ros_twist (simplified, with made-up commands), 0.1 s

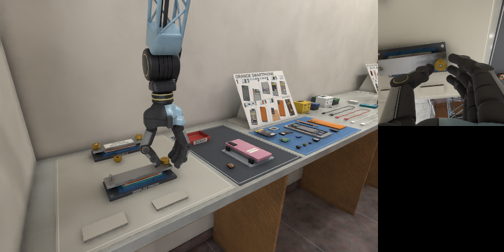R 724 -11 59, 0 -1 -100, -38 -93 0, 31, tips 0 -29 176, 30 25 178, 0 26 178, -30 26 178. Base. Camera 278 323 358, 68 -66 -33, -70 -71 -1

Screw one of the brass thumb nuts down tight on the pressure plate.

twist: {linear: {x: 0.002, y: -0.023, z: -0.005}, angular: {x: 0.00, y: -0.04, z: 2.15}}
gripper: {position: 0.031}
thumb: {thumb_x: 0.000, thumb_y: 0.000, thumb_z: 0.000}
index: {index_x: 0.000, index_y: 0.000, index_z: 0.000}
middle: {middle_x: 0.000, middle_y: 0.000, middle_z: 0.000}
ring: {ring_x: 0.000, ring_y: 0.000, ring_z: 0.000}
cmd_vel: {linear: {x: 0.000, y: 0.000}, angular: {z: 0.00}}
